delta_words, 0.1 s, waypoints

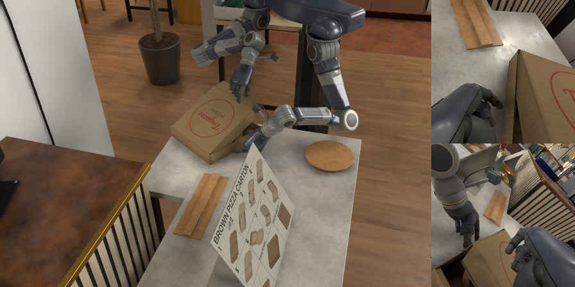R 60 949 1492, -11 99 -9, -42 -13 -90, 37, tips 15 11 113, 15 83 114, 6 44 74, -10 41 66, -22 39 60. L 46 1084 1379, -46 57 68, 50 -47 73, 50, tips 16 -2 125, 15 -90 126, 7 -44 74, -10 -40 66, -21 -39 60. Base. Camera 1121, -3 62 79, 100 5 0

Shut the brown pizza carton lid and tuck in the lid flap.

R right 8 down 29 away 7 tipaway 0 open 1t500500500m500500501r500500500l501500500 L right 0 tipaway 0 close 1t499498499i500500499m500501500r500500500l500500500 B500500500
